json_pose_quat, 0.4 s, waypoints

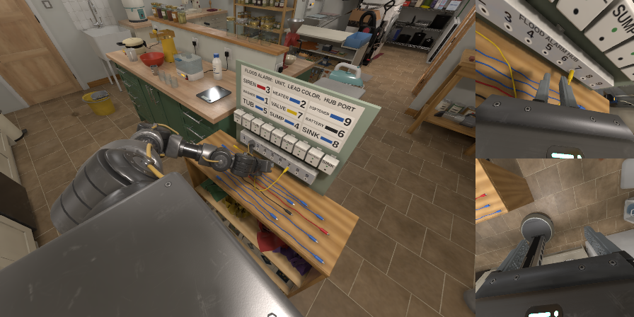R 390 -383 443, 0 0 -100, 0 -100 0, 110. L 564 363 130, 80 -1 -60, 25 -91 34, 19. Base. Head 48 47. Camera 102 59 745, 46 51 -73, 74 -67 0
{"right": {"position": [0.390, -0.383, 0.443], "rotation": [0.000, -1.000, 0.000, -0.001], "gripper": 0.110}, "left": {"position": [0.564, 0.363, 0.130], "rotation": [0.100, 0.874, 0.192, 0.435], "gripper": 0.019}, "base": [0.000, 0.000, 0.000], "head": [0.838, 0.821]}

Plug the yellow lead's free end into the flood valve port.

{"right": {"position": [0.391, -0.383, 0.442]}, "left": {"position": [0.570, 0.519, 0.102], "rotation": [-0.062, 0.867, 0.263, 0.420], "gripper": 0.042}, "base": [0.000, 0.000, 0.001], "head": [0.835, 0.821]}
